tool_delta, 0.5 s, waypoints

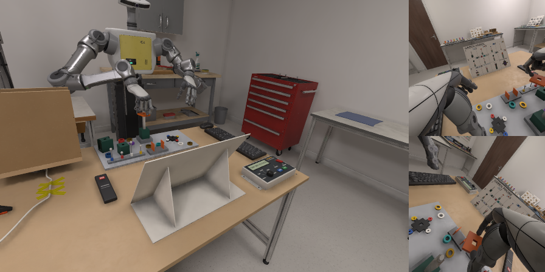R -278 349 976, 0 100 0, 83 0 -56, 23, tips 15 22 122, 18 75 124, 7 49 68, -11 46 62. L -100 306 1158, -33 91 -25, -60 0 80, 104, tips 9 10 133, 25 -112 135, 7 -113 135, -11 -113 131. Base. Camera 557, 4 42 91, 100 -10 0

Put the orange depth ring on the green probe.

R547445457501500535485t501510498i501489496m500500500r500500500 L500500500 B500500500
